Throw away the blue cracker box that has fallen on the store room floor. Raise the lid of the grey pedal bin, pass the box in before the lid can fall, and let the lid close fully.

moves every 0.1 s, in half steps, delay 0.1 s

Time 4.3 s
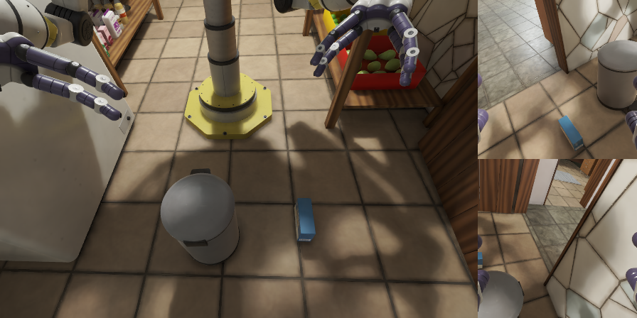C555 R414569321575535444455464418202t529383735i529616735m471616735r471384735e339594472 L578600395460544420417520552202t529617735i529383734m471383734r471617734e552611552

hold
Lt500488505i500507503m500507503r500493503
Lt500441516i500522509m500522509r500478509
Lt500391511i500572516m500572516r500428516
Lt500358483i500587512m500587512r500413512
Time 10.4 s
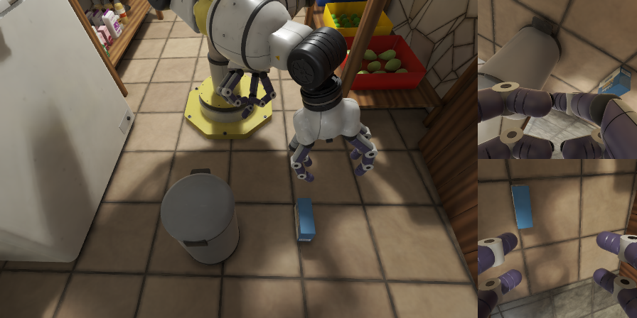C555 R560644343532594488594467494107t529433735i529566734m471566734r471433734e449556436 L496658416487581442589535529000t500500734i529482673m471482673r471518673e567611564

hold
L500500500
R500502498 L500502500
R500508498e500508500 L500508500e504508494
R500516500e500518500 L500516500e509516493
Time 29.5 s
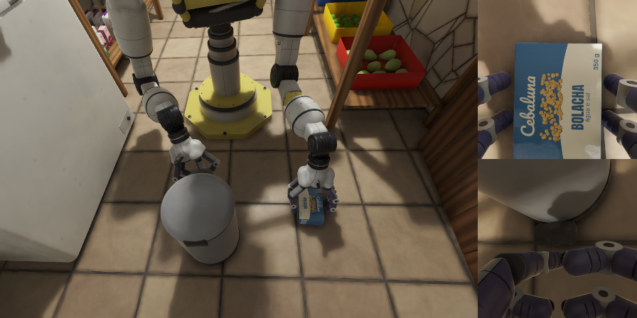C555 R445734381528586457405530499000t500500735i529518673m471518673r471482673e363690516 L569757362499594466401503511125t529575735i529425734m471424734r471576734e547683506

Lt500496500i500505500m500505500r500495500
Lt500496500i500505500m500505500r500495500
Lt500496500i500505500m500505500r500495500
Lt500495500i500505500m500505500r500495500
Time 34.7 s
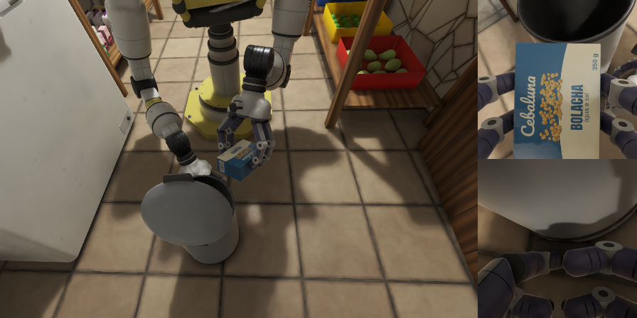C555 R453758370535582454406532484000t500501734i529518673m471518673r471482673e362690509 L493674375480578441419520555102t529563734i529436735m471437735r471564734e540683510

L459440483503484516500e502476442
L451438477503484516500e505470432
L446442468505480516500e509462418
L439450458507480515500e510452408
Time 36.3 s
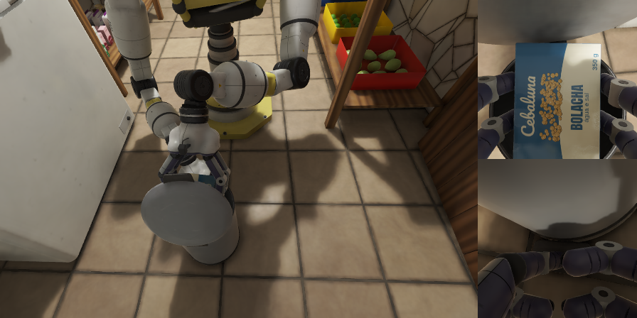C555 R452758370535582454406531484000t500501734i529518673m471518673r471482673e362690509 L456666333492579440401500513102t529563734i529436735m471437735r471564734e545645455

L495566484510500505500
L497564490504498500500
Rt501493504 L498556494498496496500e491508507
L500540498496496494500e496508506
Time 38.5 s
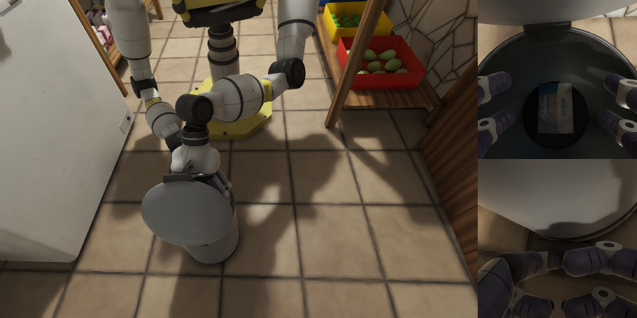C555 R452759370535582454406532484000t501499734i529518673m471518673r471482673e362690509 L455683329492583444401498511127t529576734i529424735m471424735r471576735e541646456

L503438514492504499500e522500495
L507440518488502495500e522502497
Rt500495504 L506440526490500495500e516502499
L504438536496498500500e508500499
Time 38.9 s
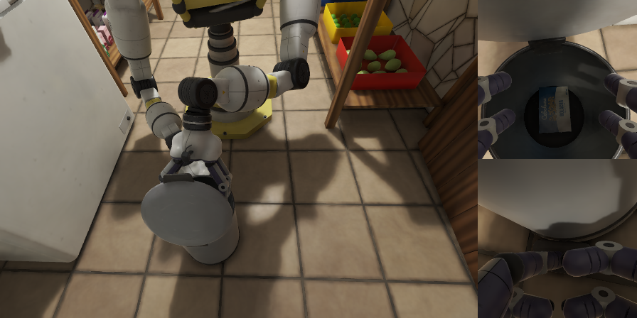C555 R452759370535581454406532484000t501499734i529518673m471518673r471482673e362690509 L455671331489580441401497515127t529576734i529424735m471424735r471576735e545647456

L507440547502498502500
L512442557506500502500
L526454568506504502500
Rt500495503 L543470577504510498500e547522515
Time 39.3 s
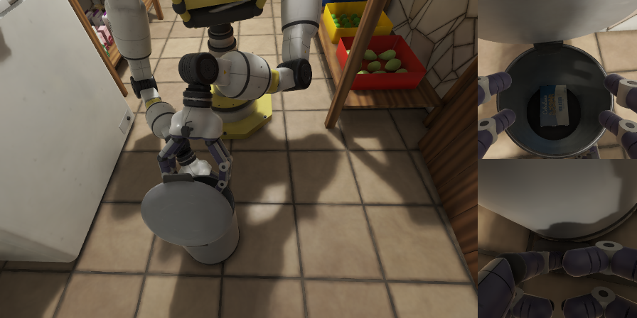C555 R452758370535581454407532484000t500500735i529518673m471518673r471482673e362690509 L457656341488578439401497515127t529576734i529424735m471424735r471576735e548648457

L561492580502516496500e574532525
L569504577498522494500e590536534
R502522502 L571520571499524492500e594536540
R500508504 L572530567497524490500e599532545
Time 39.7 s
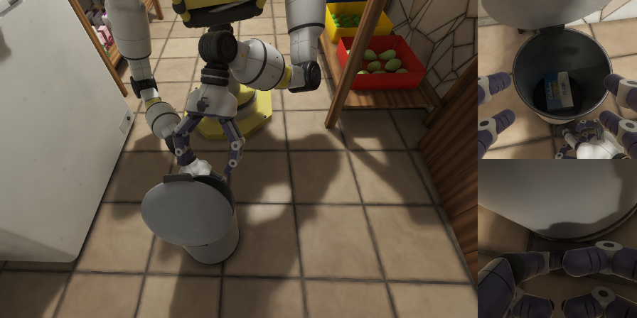C555 R453758370536581454407532484000t500500735i529518673m471518673r471482673e362690509 L467652357482577439403498526127t529576734i529424735m471424735r471576735e562655463

R502496504 L568540557497524488500e595524544
R504482504 L565548548497524486500e593518542
R502470504 L560556536499522484500e584510538
R499468510500500500500t499499500 L552562528501520484500e574504533
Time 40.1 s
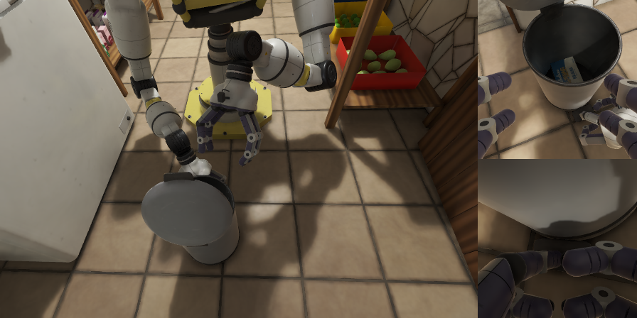C555 R453757370535582454406531484000t500496738i529518673m471518673r471482673e362690509 L481659370478576438410508542127t529576734i529424735m471424735r471576735e583662473

R501468512t499500499 L545562517501518484500
R501468516500502498500t499501499 L541564513501518484500
R502464524t500504498e495498520 L536558508501516486500
R502458532498502498500t501504498e490496527 L528548506503512488500
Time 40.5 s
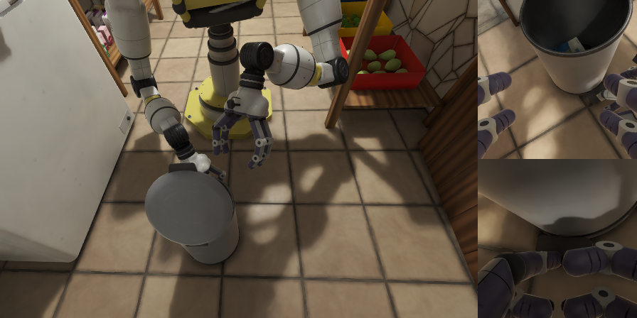C555 R453749373535582454406532485000t499495737i529518673m471518673r471482673e361690511 L491671374479577440418519554127t529576734i529424735m471424735r471576735e596662480

R501454542498504496500t501504498e491494540 L518536505503508492500
R502452556498504494500 L510520503
R504454566499504492500
R505456578499504492500
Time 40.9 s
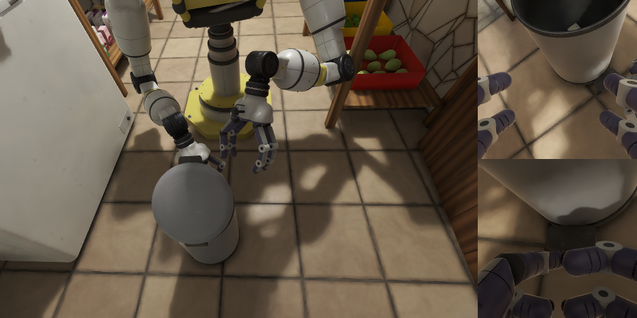C555 R453739381536580452407534487000t500500735i529518673m471518673r471482673e360689520 L495678375479579442423523559127t529576734i529424735m471424735r471576735e602662483

R505464576499506492500e492484584
R504476562498504494500 L500502500
R501488540498502494500
R501496518
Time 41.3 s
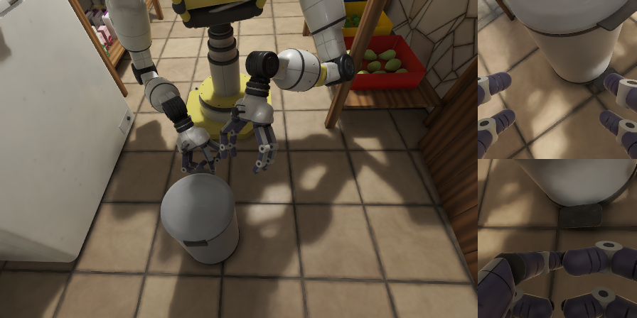C555 R454731396539577449409539490000t500500735i529518673m471518673r471482673e358686536 L495679375479579442423523559127t529576734i529424735m471424735r471576735e602662482

L500500500
hold
R500502500
hold
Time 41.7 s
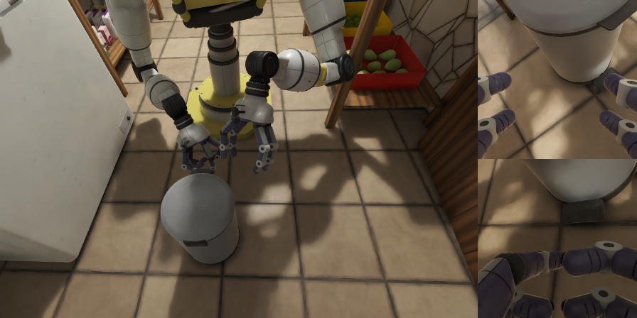C555 R454731398540576449409541490000t500500735i529518673m471518673r471482673e358685539 L495678375479579442423523559127t529576734i529424735m471424735r471576735e602662483

hold
R500502500 L500502500
hold
L498502500
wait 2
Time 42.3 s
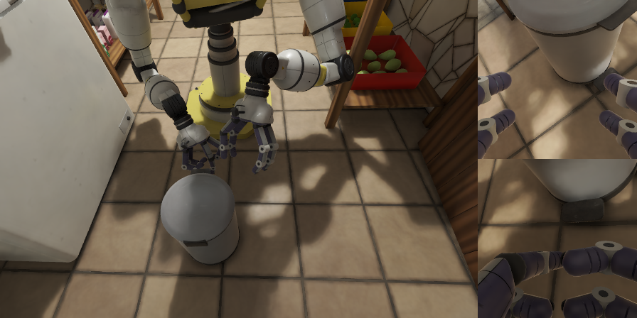C555 R454731398540576449409541490000t500500735i529518673m471518673r471482673e358685539 L495679375479579442422523559127t529576734i529424735m471424735r471576735e601662482

hold
Le483514509
Le464530522
Le452540531
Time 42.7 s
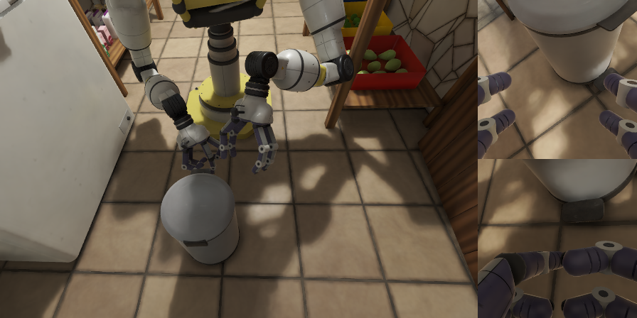C555 R454731398540576449409541490000t500500735i529518673m471518673r471482673e358685539 L495679375479579442423523559127t529576734i529424735m471424735r471576735e600663483

Le446540532
Le448534531
L500502500498498498500
hold
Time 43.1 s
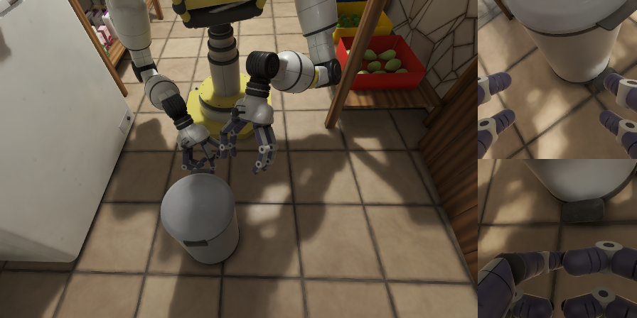C555 R454731398540576449409541490000t500500735i529518673m471518673r471482673e357685539 L495679375478579443423522560127t529576734i529424735m471424735r471576735e591671489

hold
hold
hold
hold
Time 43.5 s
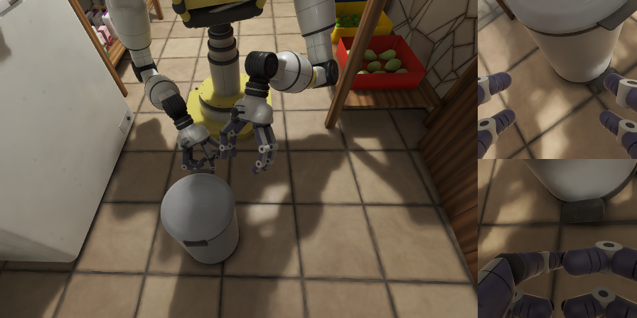C555 R454731398540576449409541490000t500500735i529518673m471518673r471482673e358685539 L495679375480579442423523559127t529576734i529424735m471424735r471576735e590671490

hold
hold
hold
hold
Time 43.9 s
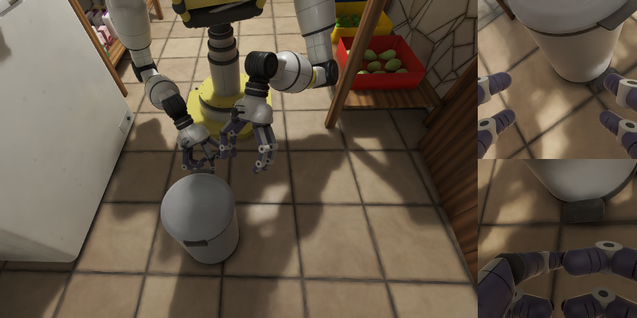C555 R454731398540576449409541490000t500500735i529518673m471518673r471482673e358685539 L495679375480579442423523559127t529576734i529424735m471424735r471576735e590671490

hold
hold
hold
hold
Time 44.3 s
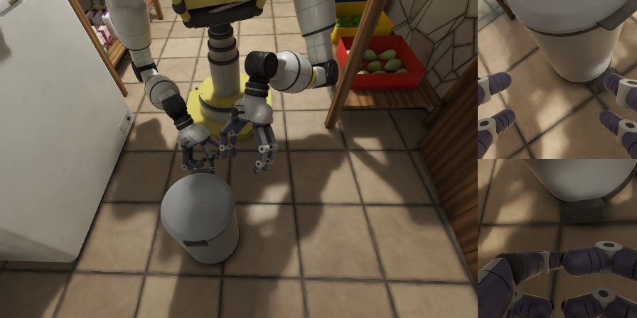C555 R454731398540576449409541490000t500500735i529518673m471518673r471482673e358685539 L495679375480579442423523559127t529576734i529424735m471424735r471576735e590671490

done
